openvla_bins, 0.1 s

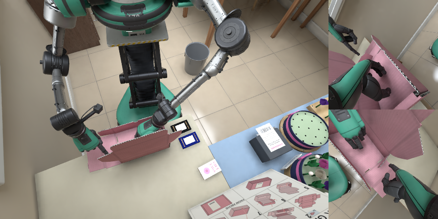R -302 115 769, -27 1 96, 48 87 13, 0, tips 31 83 87, 27 144 97, 5 40 64, -10 38 58, -14 28 82. L -76 130 851, 8 62 78, 98 -19 5, 41, tips 15 -19 124, 24 -75 125, 6 -75 125, -10 -40 66, -22 -39 59. Base. Camera 1605, 1 -43 -90

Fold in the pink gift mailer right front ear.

133 127 136 128 128 128 0 128 128 128 128 128 128 128 128 128 128 128 128 128 128 128 128 128 128 128 128 128 132 128 128 128 128 128 128 128 128 128 128 128 128 128 128 128 128 128 128
